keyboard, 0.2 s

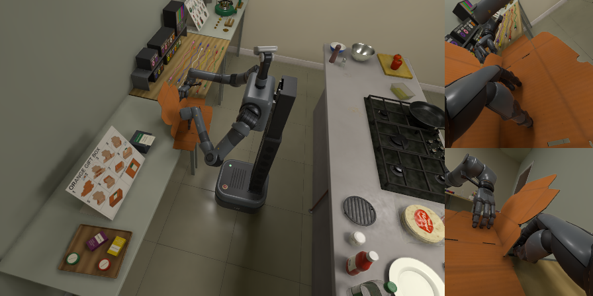R -210 1271 1447, -6 73 -68, -53 -60 -60, 0, tips 16 41 122, 24 52 125, 6 51 124, -13 52 121. L -146 1282 1238, -1 100 1, 8 1 -100, 73, tips 16 -3 126, 28 -91 126, 6 -92 124, -17 -97 121. Base. Camera 2161, 6 78 62, 100 -7 0

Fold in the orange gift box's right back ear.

R> d32 f1 s9 i1 q5 j5 L> x23 thumb 0 2 0 index 0 -1 0 middle 0 2 0
